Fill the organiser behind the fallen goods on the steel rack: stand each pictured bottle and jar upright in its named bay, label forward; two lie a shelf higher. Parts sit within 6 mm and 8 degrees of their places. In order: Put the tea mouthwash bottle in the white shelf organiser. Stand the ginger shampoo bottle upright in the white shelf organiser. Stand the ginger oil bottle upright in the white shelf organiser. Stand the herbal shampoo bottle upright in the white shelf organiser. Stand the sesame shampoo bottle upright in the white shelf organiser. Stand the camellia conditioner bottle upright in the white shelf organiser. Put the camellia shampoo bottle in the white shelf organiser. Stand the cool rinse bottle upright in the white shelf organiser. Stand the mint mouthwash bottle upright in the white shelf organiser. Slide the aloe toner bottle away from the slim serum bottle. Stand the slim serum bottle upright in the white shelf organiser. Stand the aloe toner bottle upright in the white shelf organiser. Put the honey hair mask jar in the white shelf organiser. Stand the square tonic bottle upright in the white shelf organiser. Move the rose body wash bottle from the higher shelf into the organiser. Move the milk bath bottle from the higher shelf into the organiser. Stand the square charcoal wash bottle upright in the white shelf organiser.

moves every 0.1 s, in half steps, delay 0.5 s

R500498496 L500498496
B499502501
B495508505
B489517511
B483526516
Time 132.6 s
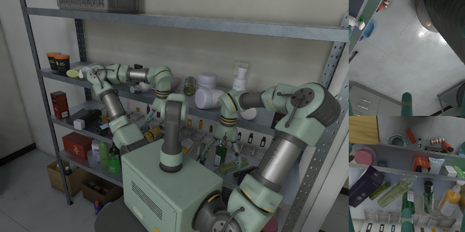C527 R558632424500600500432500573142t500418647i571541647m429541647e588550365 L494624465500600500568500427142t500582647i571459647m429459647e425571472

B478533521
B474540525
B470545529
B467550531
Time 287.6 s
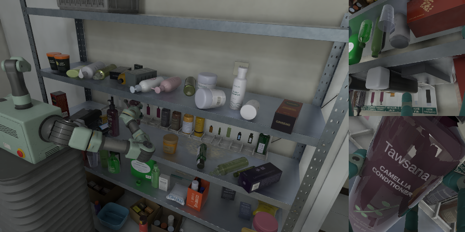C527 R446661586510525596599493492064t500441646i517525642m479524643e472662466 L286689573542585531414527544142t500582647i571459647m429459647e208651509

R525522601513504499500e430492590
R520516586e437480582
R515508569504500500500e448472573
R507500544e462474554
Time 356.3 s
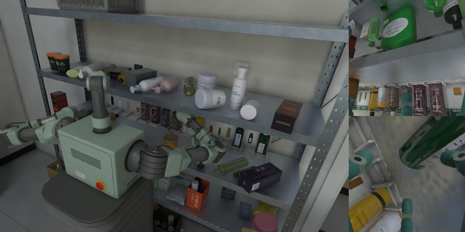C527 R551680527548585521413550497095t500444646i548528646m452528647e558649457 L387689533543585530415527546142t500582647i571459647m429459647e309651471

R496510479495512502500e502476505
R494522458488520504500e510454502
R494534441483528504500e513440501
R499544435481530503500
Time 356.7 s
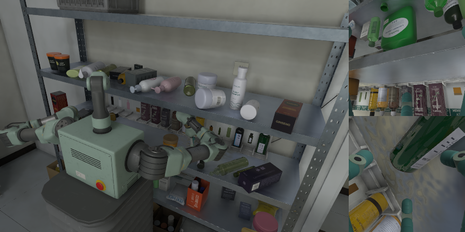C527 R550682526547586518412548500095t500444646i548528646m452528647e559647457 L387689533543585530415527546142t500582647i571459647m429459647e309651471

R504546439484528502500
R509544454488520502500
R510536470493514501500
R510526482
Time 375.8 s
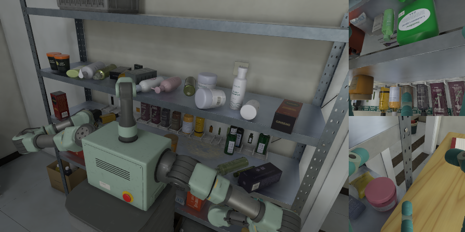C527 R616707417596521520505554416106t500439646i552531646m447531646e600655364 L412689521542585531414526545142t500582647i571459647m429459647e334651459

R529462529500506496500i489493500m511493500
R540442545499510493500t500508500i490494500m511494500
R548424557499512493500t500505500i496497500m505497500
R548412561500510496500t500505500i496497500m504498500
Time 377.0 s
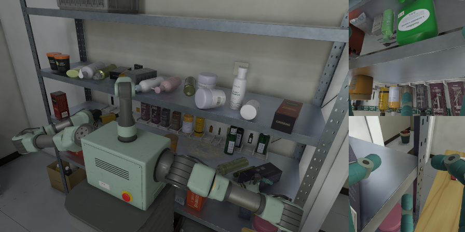C527 R628685433598516510500553415072t500455646i537521646m462522646e603649371 L411689522542585531414527544142t500582647i571459647m429459647e334651459

R485448604524470525500
R474460608528466527500m499501500
R464470606530464526500
R453478606532462526500
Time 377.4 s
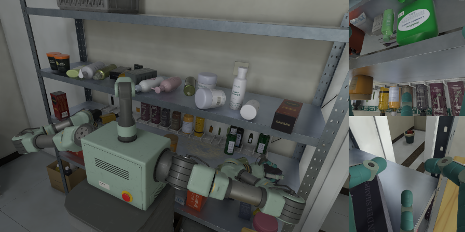C527 R633666448597521515500557418062t500459647i533519646m467519646e606642377 L411689522542585531414527545142t500582647i571459647m429459647e334651459

R444484602532464526500
R439488600532464526500
R431490597532466526500
R428492594534468527500
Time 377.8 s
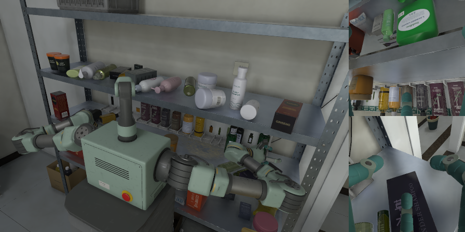C527 R631658465589531533504567426068t500457647i537521647m464521647e607639382 L411689522542585531414527544142t500582647i571459647m429459647e334651458

R427494593533472525500
R429496592533474525500
R434496590532476522500
R442496582528480520500
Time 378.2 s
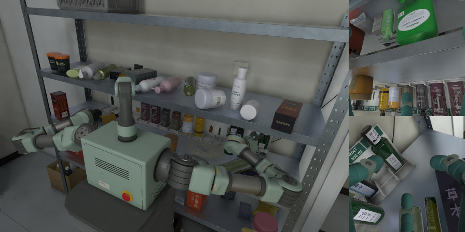C527 R621656485574535558507581442069t500457647i537521647m463521647e607639388 L411689522542585531414527544142t500582647i571459647m429459647e334651458

R457496562522486516500
R472496540513492510500
R488498519507496505500
hold
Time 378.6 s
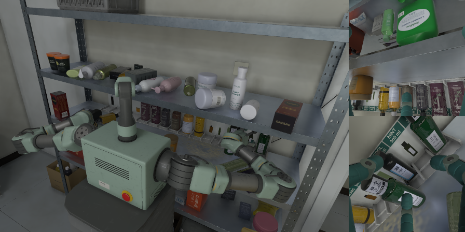C527 R608655503556532576502592460069t500457647i537521647m463521647e606643396 L411689522542585531414527544142t500582647i571459647m429459647e334651458

hold
hold
hold
hold
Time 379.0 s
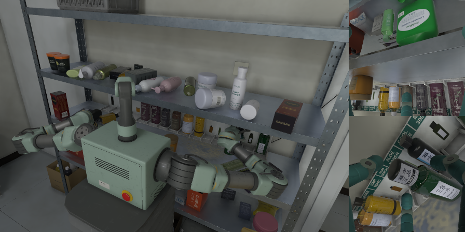C527 R599654517546525585495596474069t500457647i537521647m463521647e604647404 L411689522542585531414527544142t500582647i571459647m429459647e334651458

hold
R502498496
hold
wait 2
R498496504502500501500
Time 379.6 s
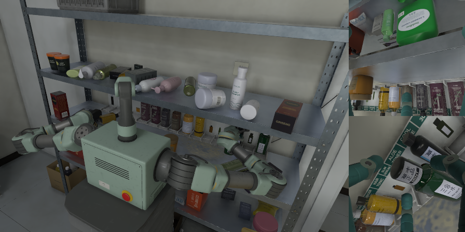C527 R599654518545525586495597475069t500457646i537521647m463521647e604648405 L411689522542585531414527544142t500582647i571459647m429459647e333651458

R497496512504500502500e498498514
R497496527507500503500
R499496539508500506500
R503496545508500506500
R506498542508502506500
R507498529
R506500518
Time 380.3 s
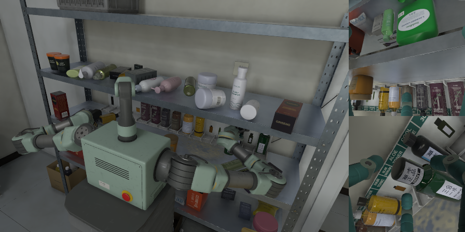C527 R599654519545524586494597476069t500457647i537521647m463521647e604648405 L411689522542585531414527544142t500582647i571459647m429459647e334651458

hold
hold
hold
R501498498t500510500i491495500m509495500
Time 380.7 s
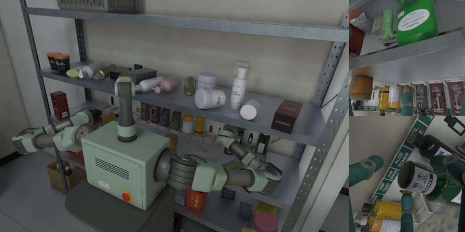C527 R599654528544521587490598481069t500457647i537521647m463521647e602650412 L411689522542585531414527544142t500582647i571459647m429459647e334652458

Rt500513503i492495503m508495503
Rt500513503i492495503m508495503
Rt500515501i492495502m508495502
Rt500519498i489494500m511494500
Ri488493499m512493499
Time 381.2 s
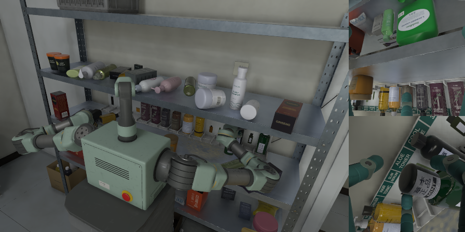C527 R600654529545521587490598482069t500457646i537521647m463521647e602650413 L411689522542585531414527545142t500582647i571459647m429459647e333652458

Ri488494499m512493499
Ri486494498m515494498
Rt500504498
Rt500506497m515495496
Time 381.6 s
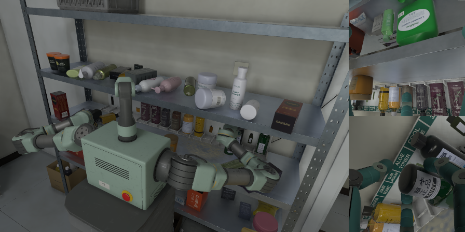C527 R600655529545521587490598482045t500473649i528516650m472516650e602650413 L411689522542585531414527544142t500582647i571459647m429459647e333652458

Rt500507497
Rt500508496
hold
hold
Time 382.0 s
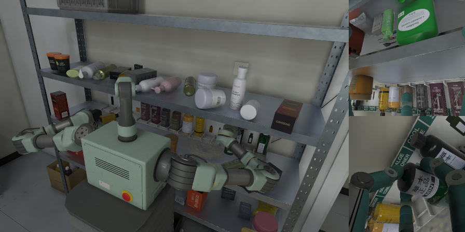C527 R600655529544521587490598481032t500486648i526513652m474513652e602650413 L411689522542585531414527544142t500582647i571459647m429459647e333652458

hold
hold
R499496497
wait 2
R501492498
R501488498
R502482496
R500478496
R500480496
R500482496
hold
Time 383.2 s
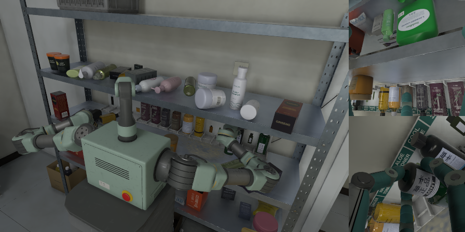C527 R600654529544521587490598481031t500488646i527514652m475514652e602650413 L411689522542585531414527544142t500582647i571459647m429459647e333652458

hold
hold
R502494496
R508492497
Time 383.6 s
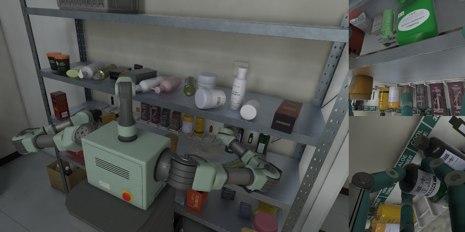C527 R600652529544521587490598481031t500490646i527515653m475515652e602649414 L411689522542585531414527544142t500582647i571459647m429459647e333652458

R518488494497504501500
R529484493497506503500
R538480492494508504500
R545478495497508503500
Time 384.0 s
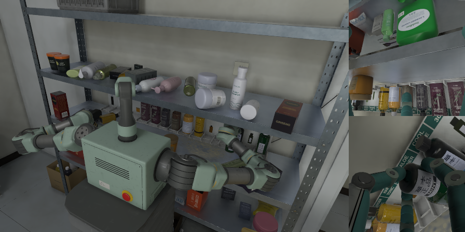C527 R600651529544521587490598481031t500490646i527515653m475515652e602648414 L411689522542585531414527544142t500582647i571459647m429459647e333652458

R551476497497510503500
R554476501499510502500
R555476503500510500500
R550476504501510498500
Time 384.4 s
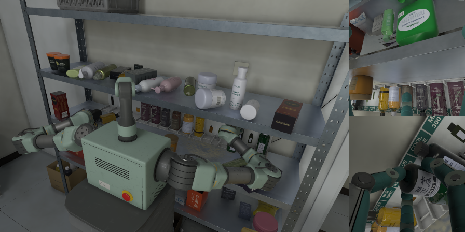C527 R605649528547524585488597480031t500490646i527515653m475515652e603646413 L411689522542585531414527544142t500582647i571459647m429459647e333652458

R538482503
R525486502503504499500
hold
hold
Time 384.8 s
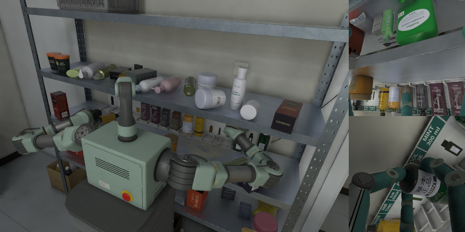C527 R613646529551525582486597479031t500490646i527515653m475515652e603643413 L411689522542585531414527544142t500582647i571459647m429459647e333652458

hold
hold
hold
hold
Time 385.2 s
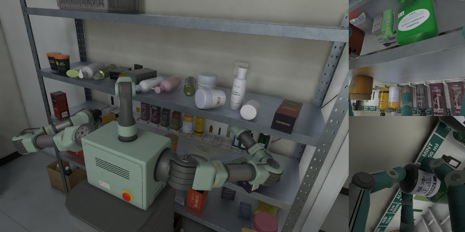C527 R620644530554524580486597480031t500490646i527515653m475515652e603642414 L411689522542585531414527544142t500582647i571459647m429459647e333652458

R498496495
hold
hold
hold
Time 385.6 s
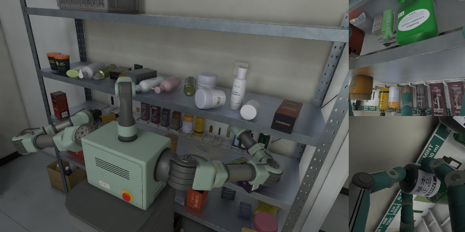C527 R620644530554524580486597480031t500490646i527515653m475515652e603642414 L411689522542585531414527544142t500582647i571459647m429459647e333652458

hold
hold
R504496500500502500500
R513496501499504502500
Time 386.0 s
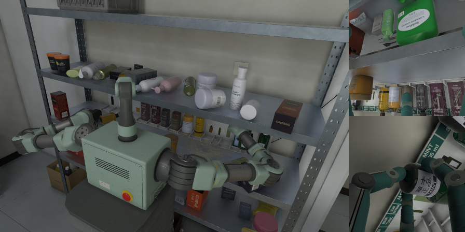C527 R620644530554524580486597480031t500490646i527515653m475515652e603642414 L411689522542585531414527544142t500582647i571459647m429459647e333652458

R526498506497506501500
R537498511497508501500
R545502517497504503500
R545504521497498503500
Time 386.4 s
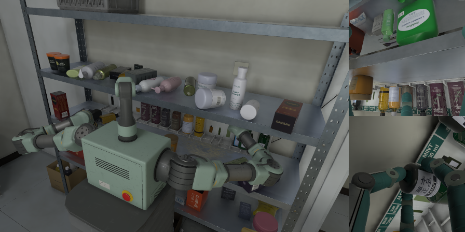C527 R620644530554524580486597480031t500490646i527515653m475515652e603642414 L411689522542585531414527544142t500582647i571459647m429459647e333652458

R542506524497486503500
R532506526499476502500
R527504529500476500500
R523504529500482500500
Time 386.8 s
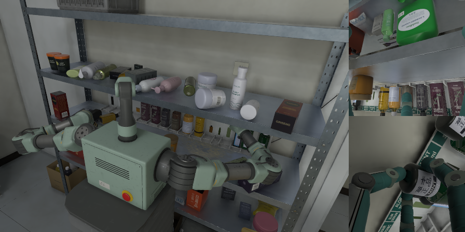C527 R625644531557526578484597479031t500490646i527515653m475515652e603641416 L411689522542585531414527544142t500582647i571459647m429459647e333652458

R513498525
R506498516
R501496507
hold
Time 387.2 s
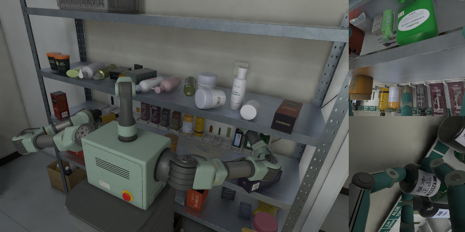C527 R632647537549529582484596476031t500490646i527515653m475515652e602639418 L411689522542585531414527544142t500582647i571459647m429459647e333652458

hold
hold
hold
R497498497
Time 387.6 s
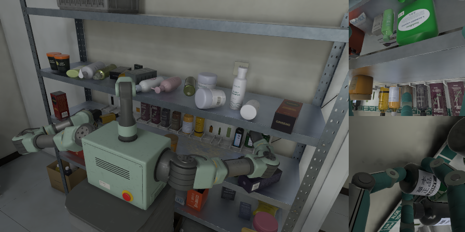C527 R635647542544529585486596475031t500490645i527515653m475515652e602638421 L411689522542585531414527544142t500582647i571459647m429459647e333652458

R496502498499500502500
R496504498
R499506497
R499508497
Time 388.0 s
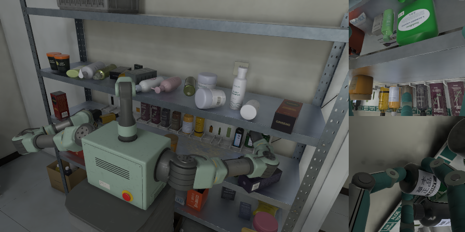C527 R635648542544529585486596475031t500490646i527515653m475515652e602638421 L411689522542585531414527545142t500582647i571459647m429459647e333652458

R500508496
R497508497
R498508495
R497508497
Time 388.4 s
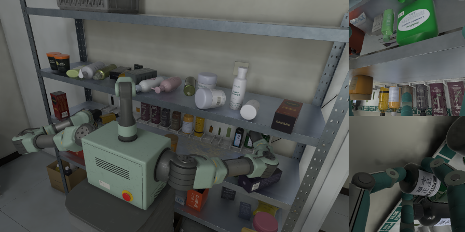C527 R635649542544530585485595474031t500490646i527515653m475515652e601638422 L411689522542585531414527544142t500582647i571459647m429459647e333652458

R499508497
R499506497
R499506497
hold
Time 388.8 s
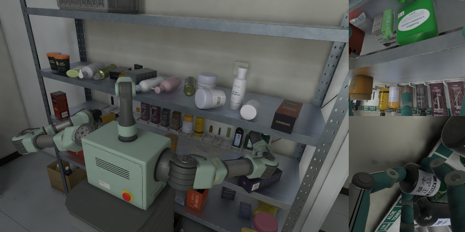C527 R635651542544530585485595474031t500490646i527515653m475515652e601639422 L411689522542585531414527544142t500582647i571459647m429459647e333652458

Rt500497502
R500494496
hold
Ri486496496m514495496
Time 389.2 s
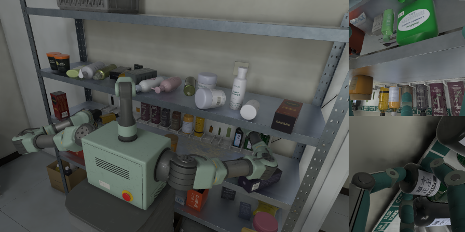C527 R635653542544530585485596475031t500490646i527515653m475515652e601640422 L411689522542585531414527544142t500582647i571459647m429459647e333652458

Rt500502498
Rt500505497
hold
Rt500486500i514508500m489506500
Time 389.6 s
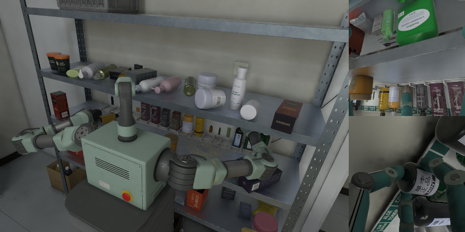C527 R635653542544530585485596475032t500487647i527514653m474514652e601641422 L411689522542585531414527544142t500582647i571459647m429459647e333652458

Rt500488498i510505499m490505499
Rt500488498i509504498m491504498
R499502497t500482500i506503497m493504497
Rt500480502i503502497m497502497
Rt500485502i501502497m499501497
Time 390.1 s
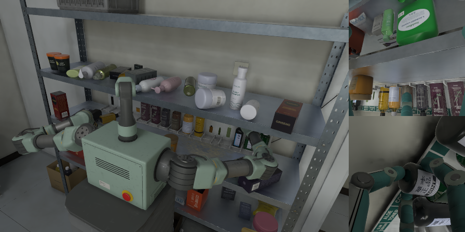C527 R635653542544530585485595474031t500489646i527515653m475515652e601640421 L411689522542585531414527544142t500582647i571459647m429459647e333652458

Rt500494501
Ri500501498m500500498
hold
Ri500500499
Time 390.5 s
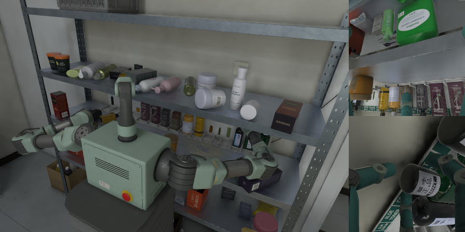C527 R635653542544529585485596475056t500473645i536520651m465519651e601640422 L411689522542585531414527544142t500582647i571459647m429459647e333652458

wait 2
R496494490
R491492479499502502500
R481490457500506506500
R473492441500512515500
R467502434499524528500
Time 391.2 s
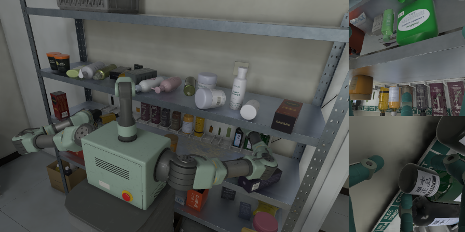C527 R635653542544530585485596475068t500458647i537522647m464520647e601640422 L411689522542585531414527545142t500582647i571459647m429459647e333652458

R468514437499534539500
R469528446500544548500
R471538455501548550500
R469542461501552550500
